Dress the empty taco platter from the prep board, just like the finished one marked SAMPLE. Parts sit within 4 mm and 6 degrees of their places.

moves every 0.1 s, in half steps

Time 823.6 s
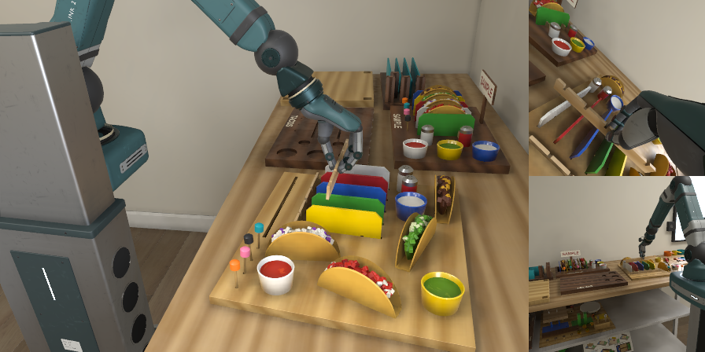C528 R528594439497600498597502476001t515538624i521555626m504554625e434486462

B508500502
B520500506
B534500509
B545500510
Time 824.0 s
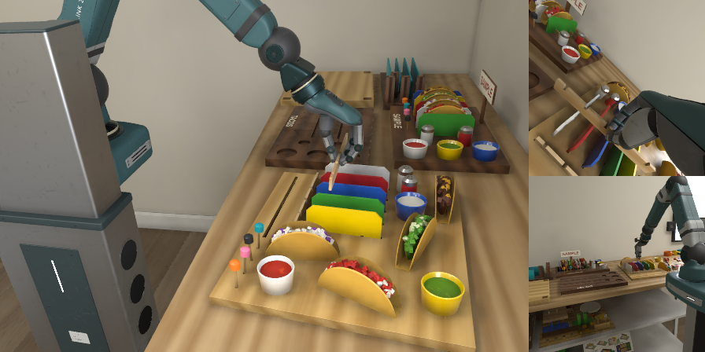C528 R530594450497600499598502478001t515538624i521555626m504554625e436486471

B554500513
B559501516
B560501518
B556501516
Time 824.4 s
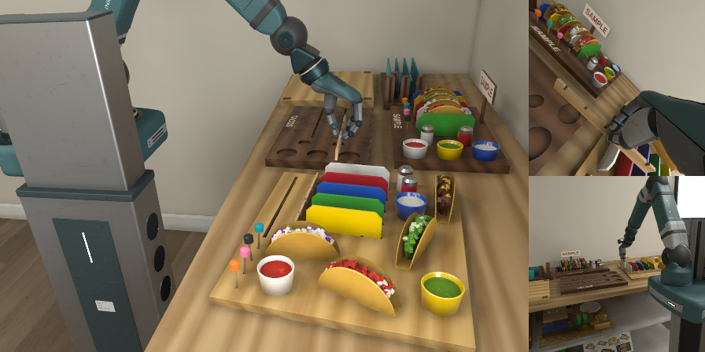C528 R535594478497600498598502482001t515538624i521555626m504554625e441486498

R498500498500500500500 B550500514
B541500512
B529500510
B514500506
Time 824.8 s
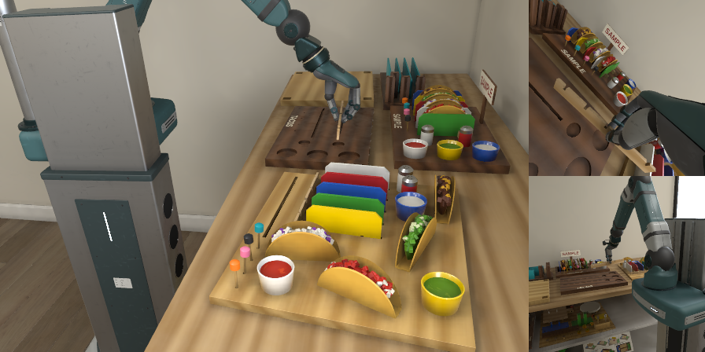C528 R539594505497600498599502486001t515538624i521555626m504554625e443486517

B507500501
B513500499
B528500497
B542500493
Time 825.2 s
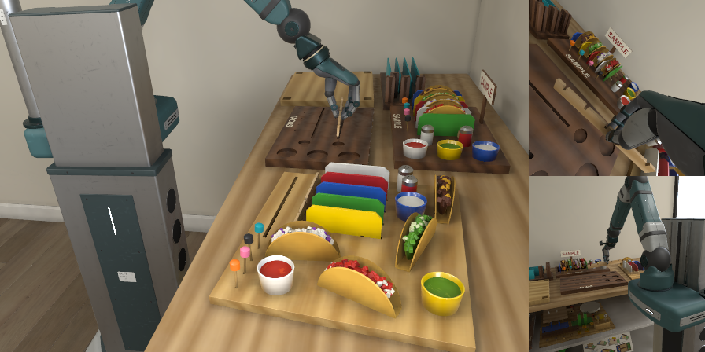C528 R540594511498600498599502486001t515538624i521555626m504554625e444486524

B551499490
B557499489
B559499491
B558499492
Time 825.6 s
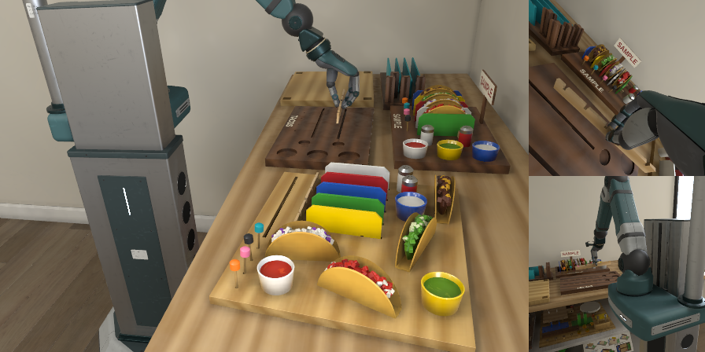C528 R543594532497600498599502483001t515538624i521555626m504554625e448486547

B552499492
B544500494
B532500496
B519500497
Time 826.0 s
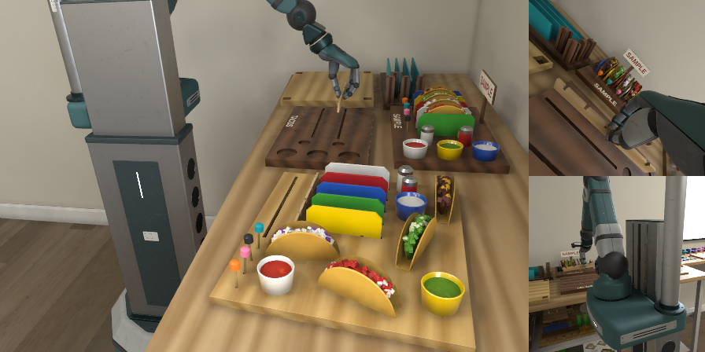C528 R547594547497600498598502482001t515538624i521555626m504554625e452486566

hold
hold
hold
hold
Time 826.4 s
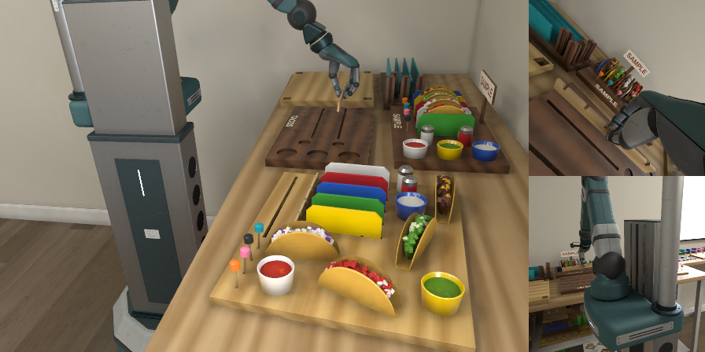C528 R547594549497600498598502481001t515538624i521555626m504554625e452486567

hold
hold
R500514500500500498500
R500530502
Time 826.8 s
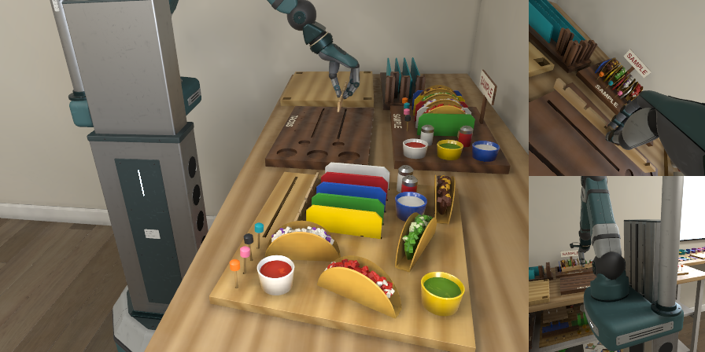C528 R547595549498600498598502481001t515538624i521555626m504554625e453486567

R499550504499500496500
R499562504499500494500
R500554502499500494500
R500536502
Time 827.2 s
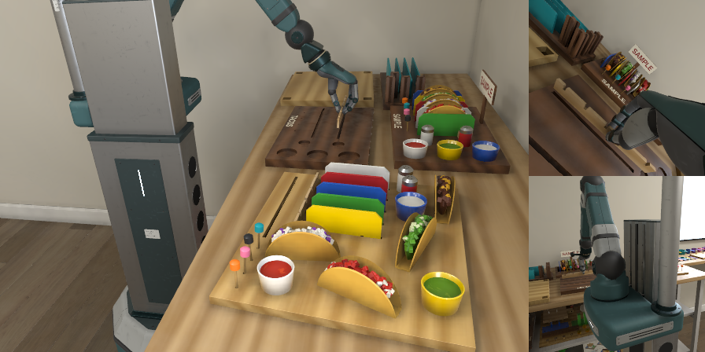C528 R547607550502600498598498481001t515538624i521555626m504554625e459490566

R500518502500500498500
R500506500
hold
hold
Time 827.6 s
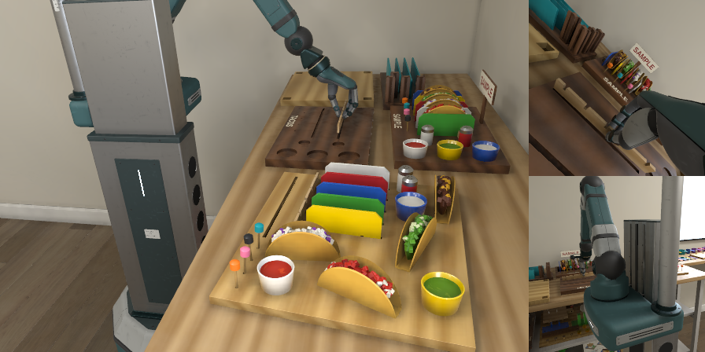C528 R547609550502600498598497481001t515538624i521555626m504554625e461491565

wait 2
R498504498500502500500
R499508496
R498508498
R498504500
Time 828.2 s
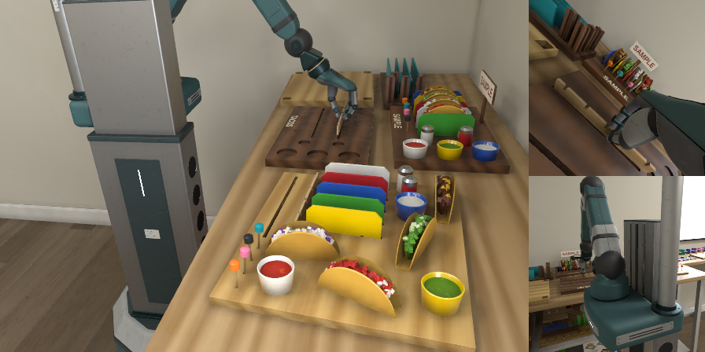C528 R547611550502600498598497480001t515538624i521555626m504554625e461492565

R500502500
R502502500
R502504502
hold
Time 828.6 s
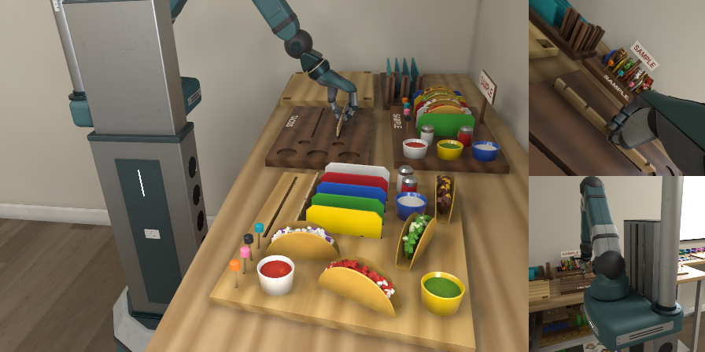C528 R547612550502600498598497480001t515538624i521555626m504554625e462492565

R499502504500500500500
R501504504
R502506502
R500504500
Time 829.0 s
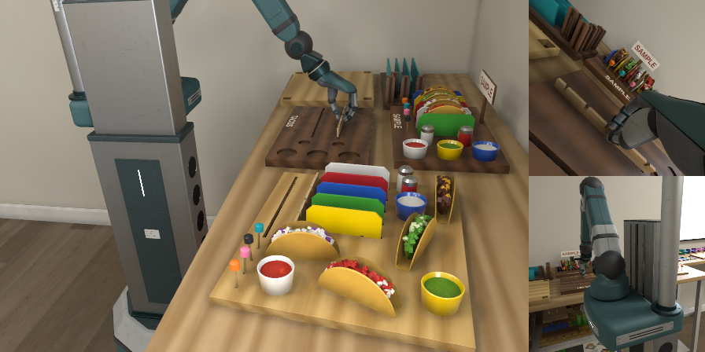C528 R547612550502600498598497480001t515538624i521555626m504554625e463492565

R498504500
R498506500
R500506500
R500506500
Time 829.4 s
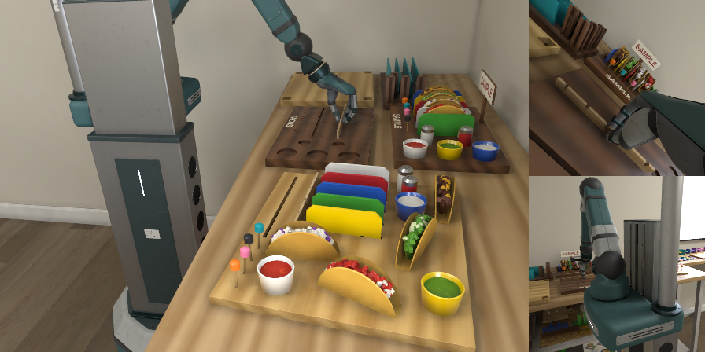C528 R547614550502600498598497480001t515538624i521555626m504554625e463493565

hold
hold
hold
Rt500501500i500499500m501500500
Rt501500500i500499500m500499500
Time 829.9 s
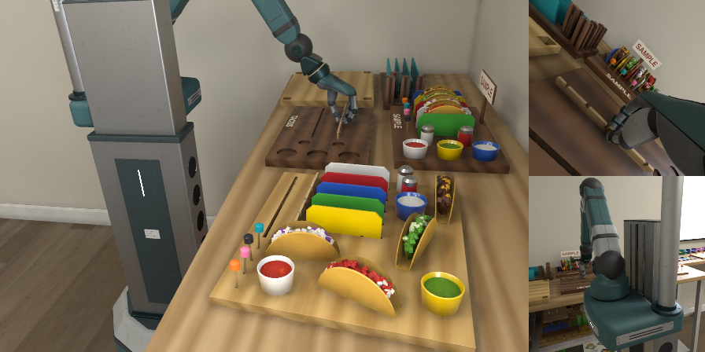C528 R547614550502600498598497480001t515538625i521555626m504554626e464493565

R500500500t500498500i500502500m500502500
R500498500t500496500i500504500m499504500
R500488500t500493499i500508499m500509499
R496478497m500507500
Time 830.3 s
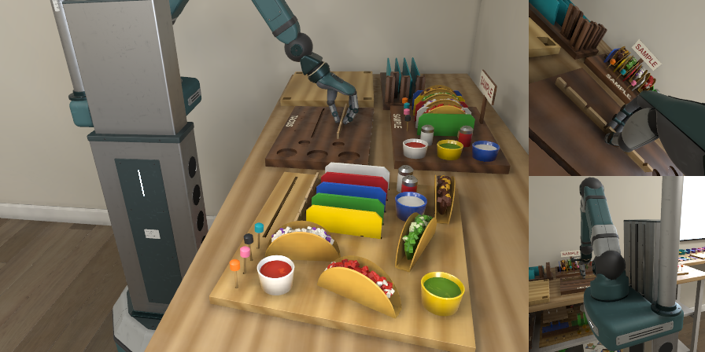C528 R547613550502600498598497480010t515534625i521559626m504559625e463493565

R480472488500504500500t500497500i500504500
R459466479502508502500
R444462470504512503500
R439460465504514503500
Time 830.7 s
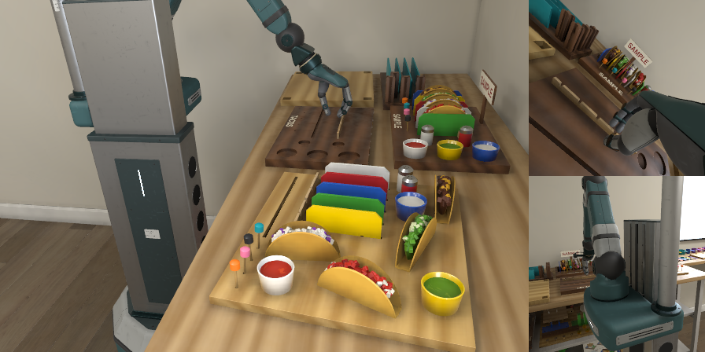C528 R541607547502600499597498476017t515531624i521563626m504563626e454487565

R450466471502510502500
R465476480502506502500
R484490489502504502500
R495498493
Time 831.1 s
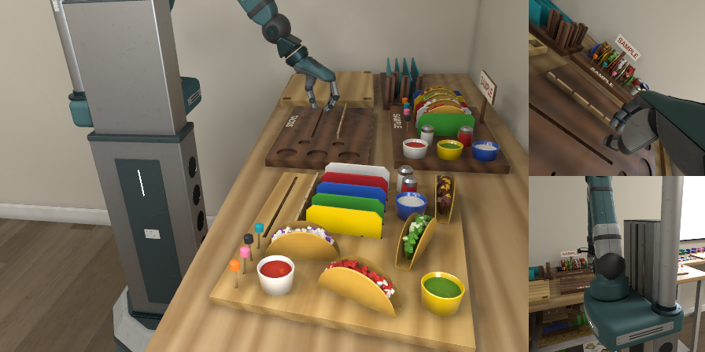C528 R531600542501600500595500469017t515531625i521563626m504563626e446483565

hold
hold
hold
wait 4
B498500499
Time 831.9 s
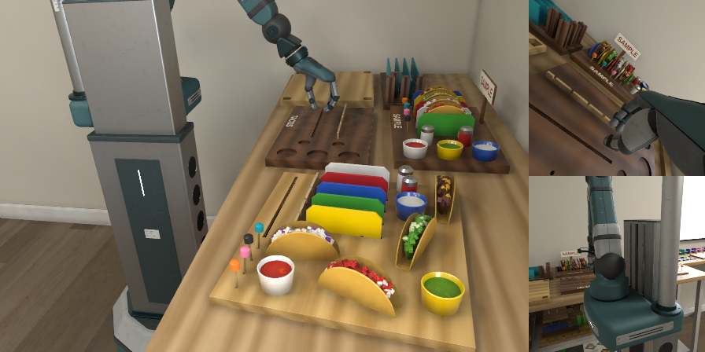C528 R531600541500600500595500469017t515531625i521563626m504563626e446483565

B491500499
R500500498500500500500 B481500500
R499500496 B471500501
B462500501
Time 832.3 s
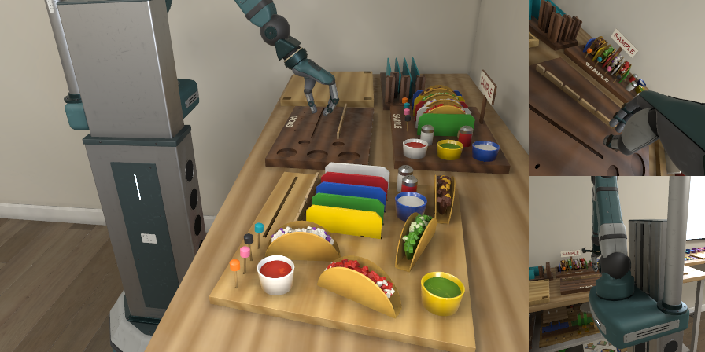C528 R530601534500600500595500468017t515531625i521563626m504563626e444483558

B454500501
B447500500
B441500500
B437500500
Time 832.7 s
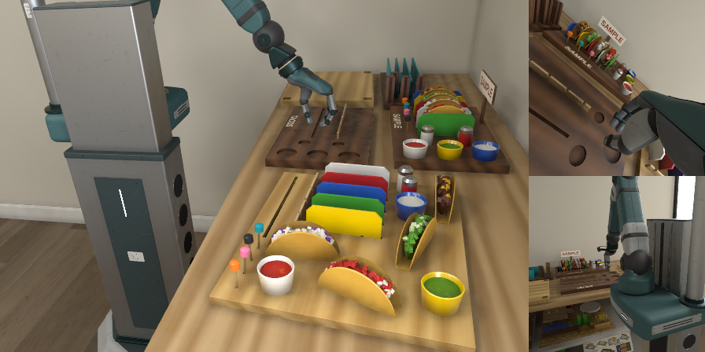C528 R526601515500600500595500469017t515531625i521563626m504563626e440483535

B434500500
B433500500
B433500500
B435500500
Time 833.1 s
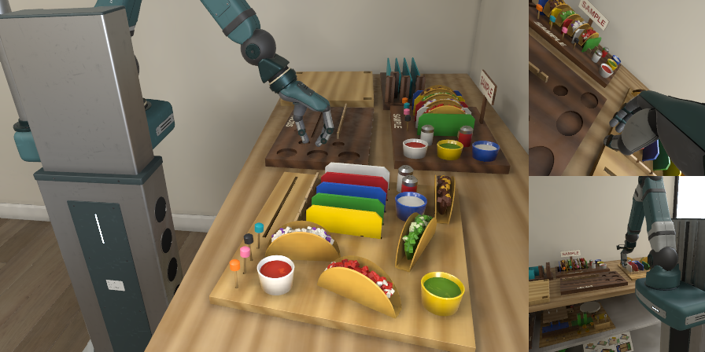C528 R519601482500600500595500469017t515531625i521563626m504563626e434483506

B439500500
B443500500
B449500500
B456500500
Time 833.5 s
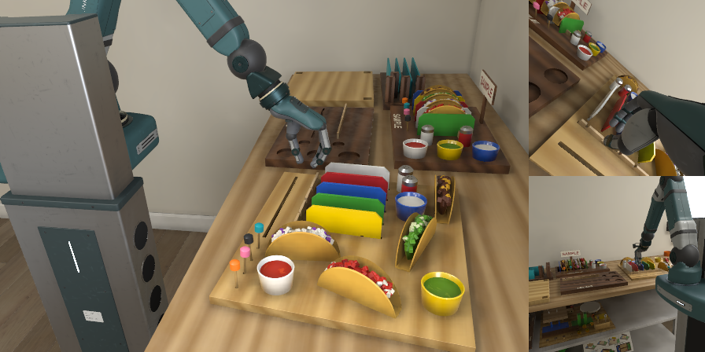C528 R515601460500600500595500469017t515531625i521563626m504563626e429483481

B464500500
B474500500
B483500500
hold
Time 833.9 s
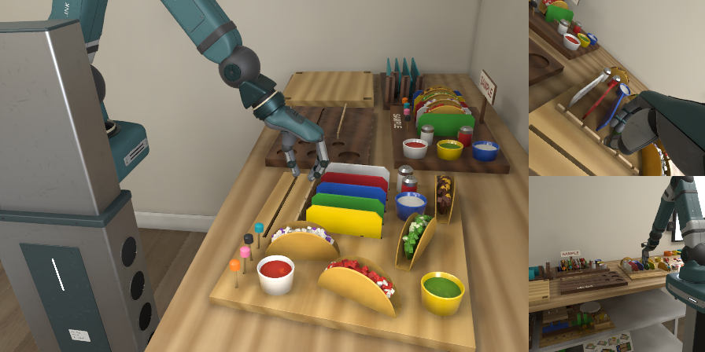C528 R512601446500600500595500469017t515531625i521563626m504563626e427483469

hold
hold
hold
hold
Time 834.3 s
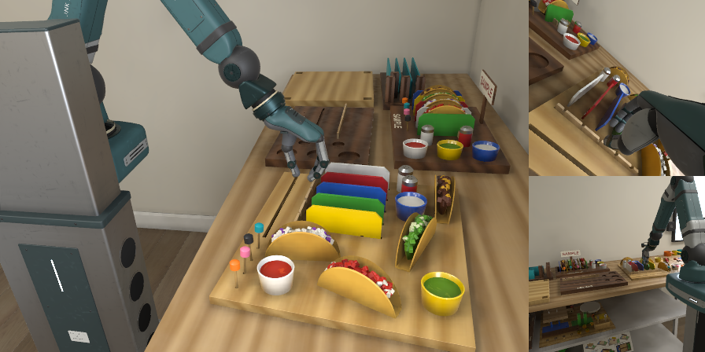C528 R512601445500600500595500469017t515531625i521563626m504563626e427483469

R499514496
R499530494
R500548488498500500500
R498560486
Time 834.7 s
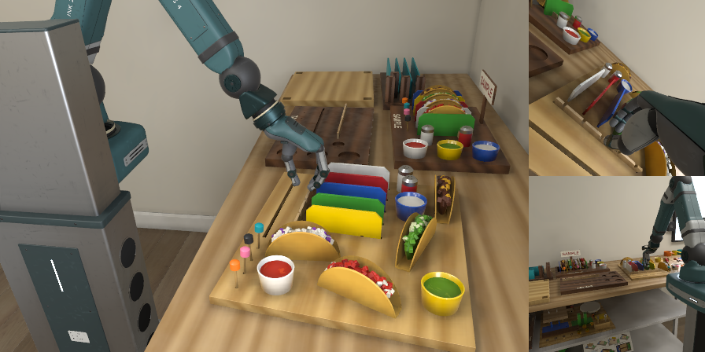C528 R512607443500600499595500468017t515531625i521563626m504563626e431485467

R500554490498500502500
R499538496
R498520498
hold
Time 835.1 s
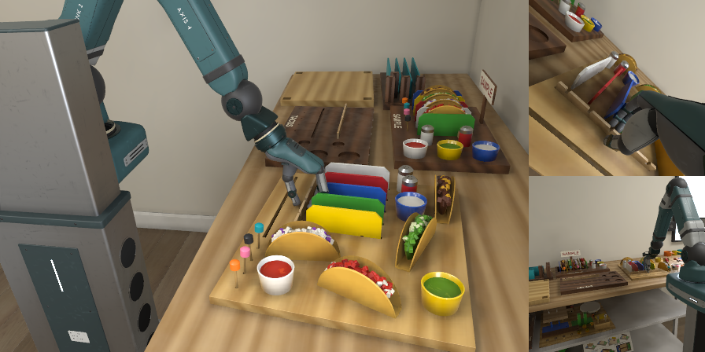C528 R512616442499600499595500469017t515531625i521563626m504563626e438489464

R500500500
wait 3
R500500502500500500500
hold
R500498502
hold
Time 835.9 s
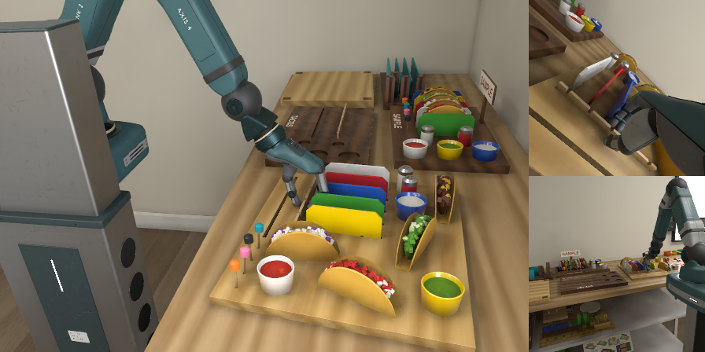C528 R512616442499600499595500469017t515531625i521563626m504563626e438489464

hold
hold
Rt501508500i501494500m500493500
hold
Ri500494500
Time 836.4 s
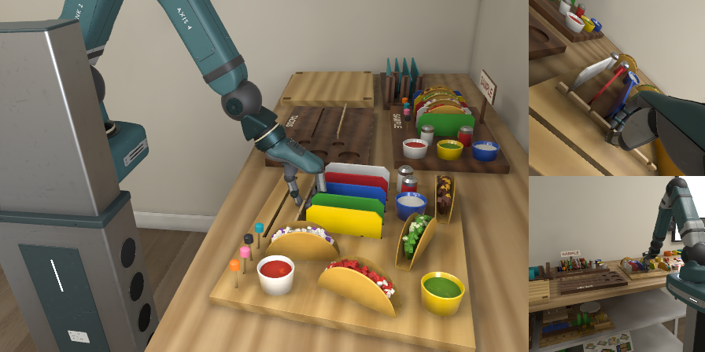C528 R512615442499600499595500469007t515536625i522559626m504558626e438489464

Ri499495500
Rt500502500
Rt500503499m501498499
Rt499504499i500497499m501497499
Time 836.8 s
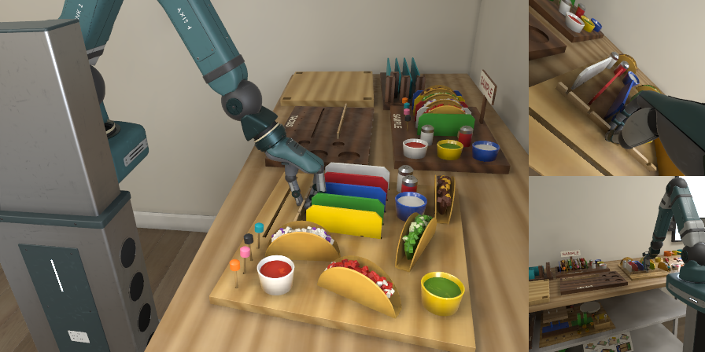C528 R512615442499600499595500469003t516538625i521556626m504556626e438489464

Rt499505498i501498499m501496498
Rt499506498i501500499
hold
R500500500t499507498i500498499
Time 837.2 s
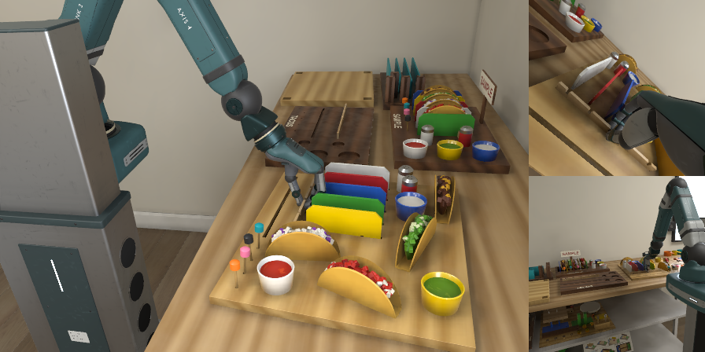C528 R512615442499600499595500469002t515539624i522556626m505556625e438489464

hold
hold
R500494500
R500484500
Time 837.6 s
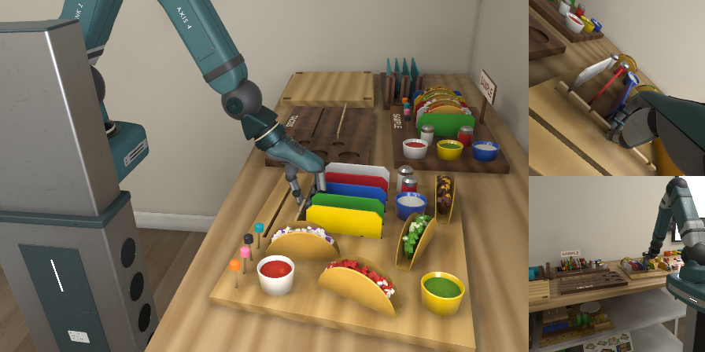C528 R512615442499600499595500469001t515540624i522556626m505556625e437489465

R500472500
R500462502
R498460512500498498500
R496464526500496498500
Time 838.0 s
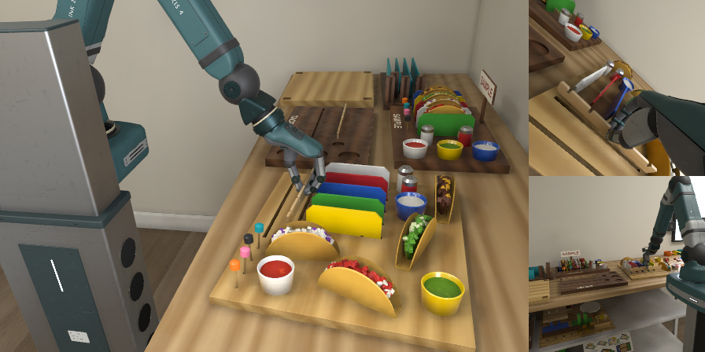C528 R512607444500600499595499470001t515540624i522556626m505556625e432486467

R495474542500492498500
R493486552501490496500
R494494544501492496500
R497498532500494498500
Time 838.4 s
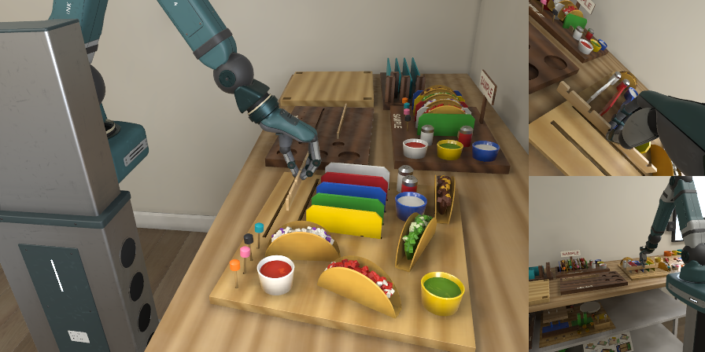C528 R510604453503600499597497475001t515540624i522556626m505556625e427483471

R499500518
hold
hold
hold
B502500500
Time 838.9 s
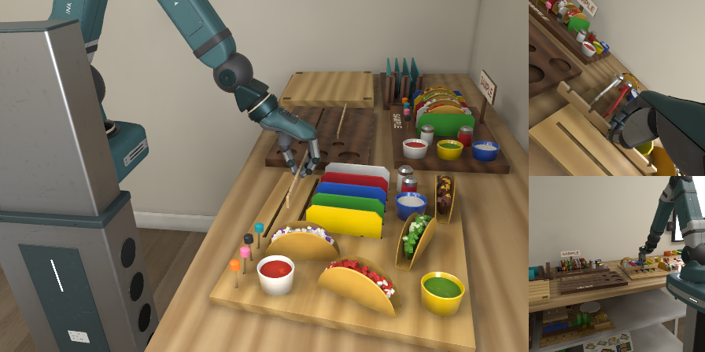C528 R510604455503600499597497476001t515540624i522556626m505556625e427483471

B508500501
B518500501
B527500500
B536500500
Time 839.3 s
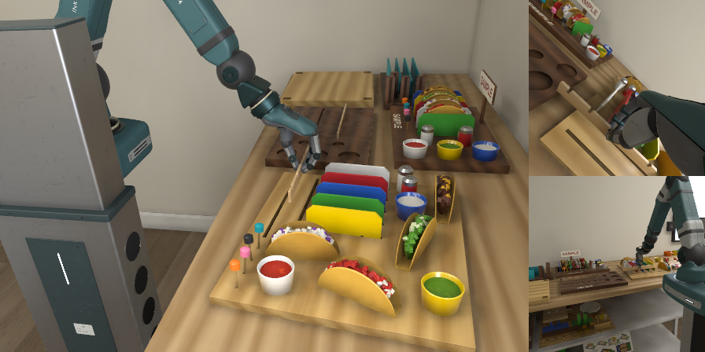C528 R512604462503600499597497477001t515540624i522556626m505556625e428483478

B544500500
B550500501
B556500501
B561500501
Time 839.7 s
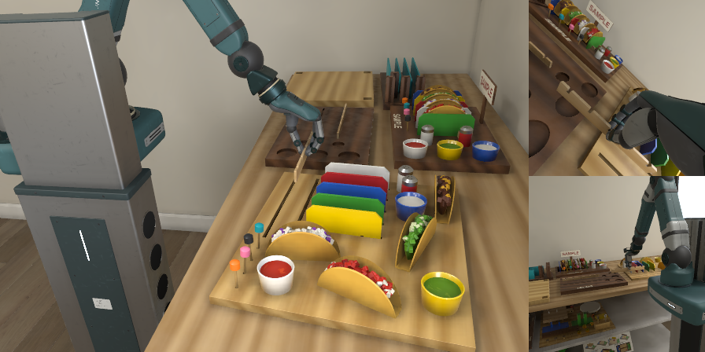C528 R515604480503600499597497477001t515540624i522556626m505556625e433483500

B565500501
B567500501
B568500501
B567500501
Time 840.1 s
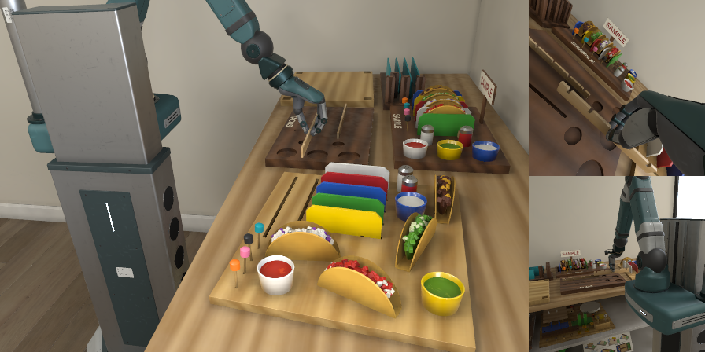C528 R521604513503600499597497477001t515540624i522556626m505556625e438483529

B566500501
B564500501
B560500501
B554500501
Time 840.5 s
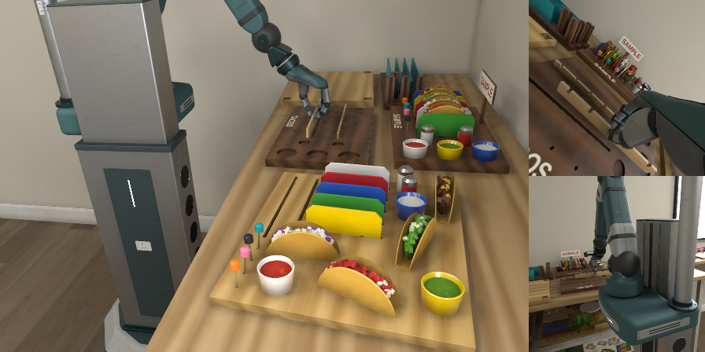C528 R526604538503600499597497477001t515540624i522556626m505556625e443483557

B547500501
B540500500
B532500500
B524500500
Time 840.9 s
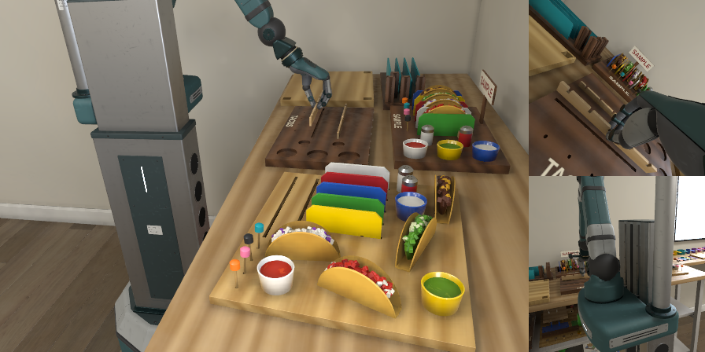C528 R530604559503600499597497477001t515540624i522556626m505556625e447483575

B515500500
hold
hold
hold
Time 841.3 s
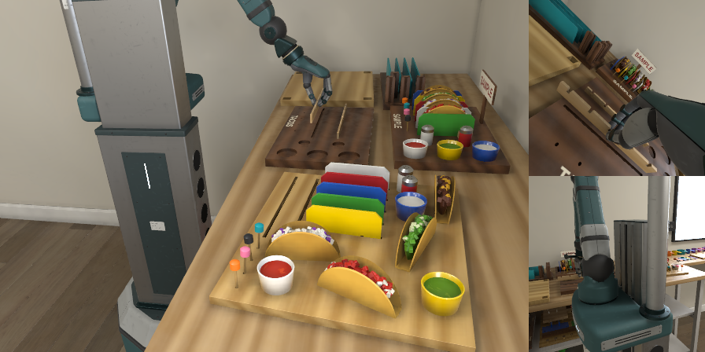C528 R531604563503600499597497477001t515540624i522556626m505556625e447483578

hold
hold
R500510490498500500500
R500520478496500499500
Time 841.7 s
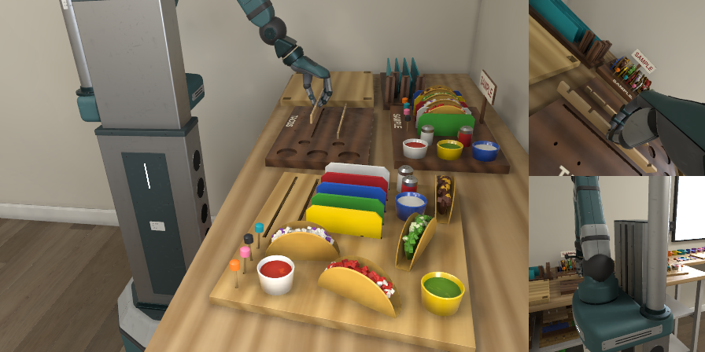C528 R531605562503600498597497477001t515540624i522556626m505556625e448483578

R500526474496500501500
R500524478496500501500
R498514486496500499500
hold
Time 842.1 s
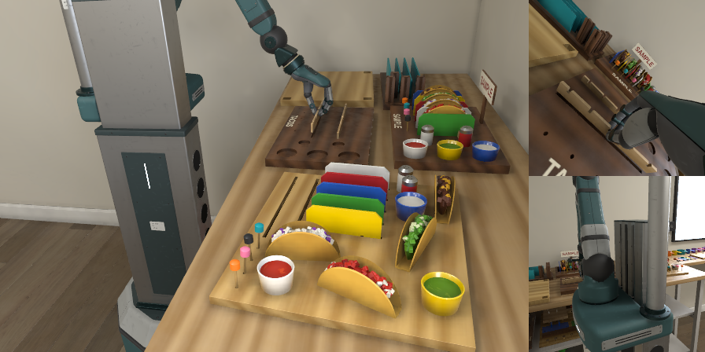C528 R531609557502600496597497478001t515540624i522556626m505556625e452485576

hold
hold
R499504496
R497508495
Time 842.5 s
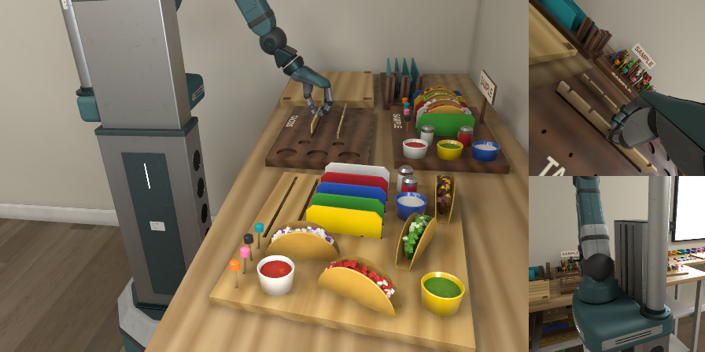C528 R530610556503600495597496477001t515540624i522556626m505556625e452486575

R496508497
R498506500
R500504500
R502502500
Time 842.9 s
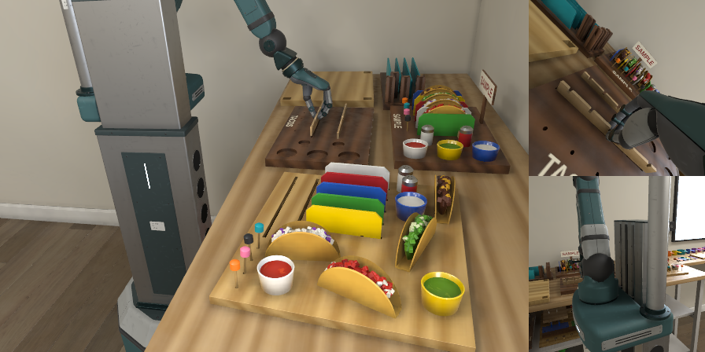C528 R530611556503600495597496477001t515540624i522556626m505556625e453486575

R502502500
R500502502
R499504504
R501504504500498500500
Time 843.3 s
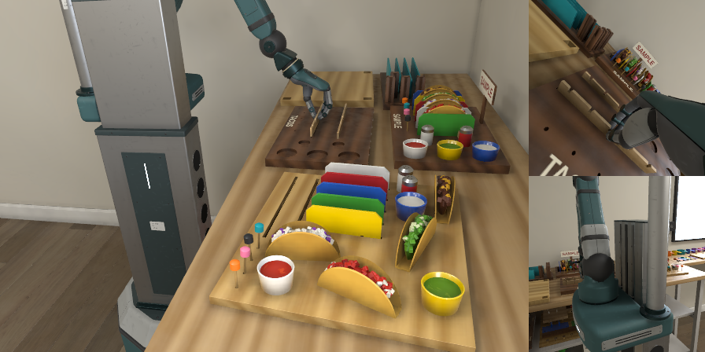C528 R530612557503600495597496478001t515540624i522556626m505556625e454486575

R502504502t498500500i499497500m499500500
R500506500t498499500i498496499m498500500
R500506500i498494499m498499500
R500506500i498493498
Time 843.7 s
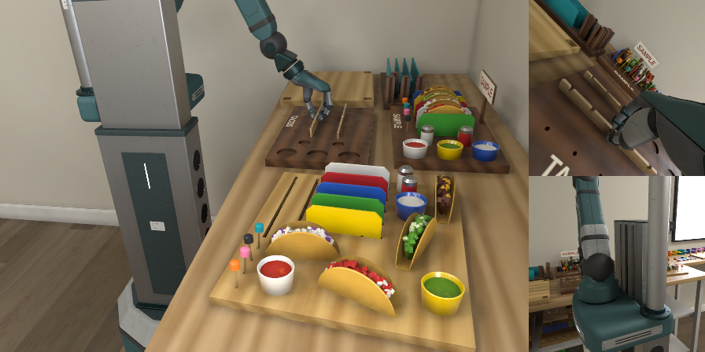C528 R531613557503600495598496478003t513537625i520554626m503556625e455487575

R498506500t500503499i499493498m501500500
R498506500t501506498i500495498
R500506500500500500500
R500504500
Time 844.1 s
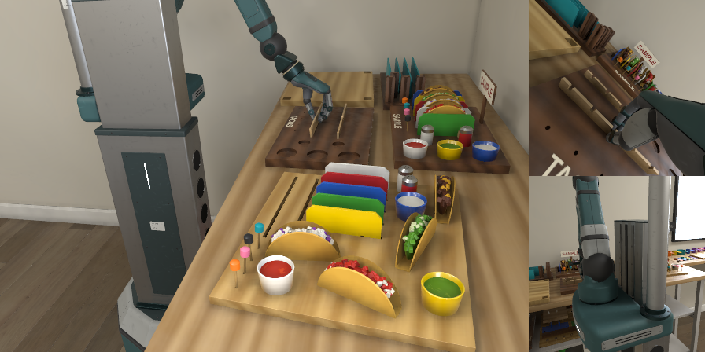C528 R530614557503600495597496478002t514538624i520554626m504556625e456487575

hold
hold
R500492500
R500484500
